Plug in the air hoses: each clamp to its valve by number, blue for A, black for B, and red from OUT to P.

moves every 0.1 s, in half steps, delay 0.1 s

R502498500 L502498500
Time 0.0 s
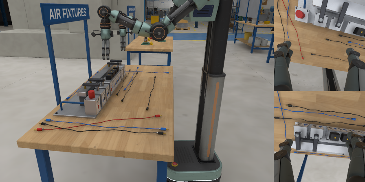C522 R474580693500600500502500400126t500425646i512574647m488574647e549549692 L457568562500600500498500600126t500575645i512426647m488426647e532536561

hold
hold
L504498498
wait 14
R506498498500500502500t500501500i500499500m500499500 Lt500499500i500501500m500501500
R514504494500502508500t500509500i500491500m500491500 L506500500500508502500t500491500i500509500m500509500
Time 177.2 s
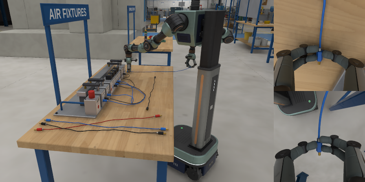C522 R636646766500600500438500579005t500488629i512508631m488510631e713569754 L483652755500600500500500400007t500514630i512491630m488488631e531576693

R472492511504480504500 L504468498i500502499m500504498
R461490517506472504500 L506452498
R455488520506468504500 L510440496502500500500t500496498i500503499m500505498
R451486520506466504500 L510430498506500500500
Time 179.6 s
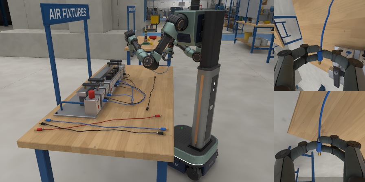C522 R577633793477595520412489454005t500488629i512508631m488510631e644610733 L495602717512579560468560427005t500513630i512492631m488490631e526598628

R453488522514466498500 L485538416472506503500
R451488524514466498500 L483538415472504503500t500484489i500512493
R455488522514468498500 L483536419472502503500t500483488m500515490
R459488519514470500500 L485534424472502503500
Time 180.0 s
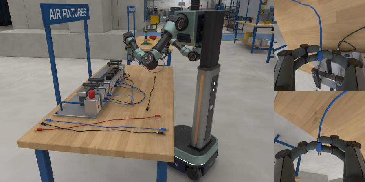C522 R566631798474594523426496433005t500487629i512508631m488510631e634608735 L492610699512590543464544418005t500513630i512492631m488490631e523592614

R471490515510478500500 L490526442480502501500t500482488i500513492m500516490
R480494513508484500500 L495516462486502500500
R490496506 L497506480t500482487i500514491m500517489
hold
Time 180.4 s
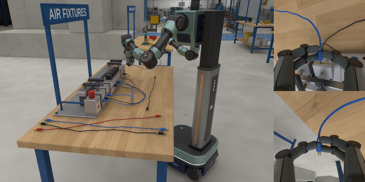C522 R559629802470592525439502421005t500487629i512508631m488510631e629607736 L489617687512595529462531413005t500513630i512492631m488490631e522587606

Lt500481486m500517488
hold
Lt500480485i500515490m500518487
hold
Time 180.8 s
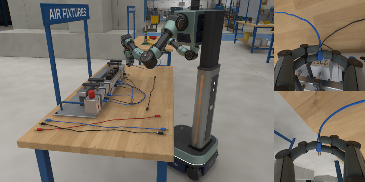C522 R558629802470592526440503420005t500487629i512508631m488510631e628607736 L488617686512595528462530412005t500513630i512492631m488490631e522587606

R504500502 L504498502
Lt500479484i500516489m500519486
R504500502 L504498502
Lt500478483i500517489m500520485
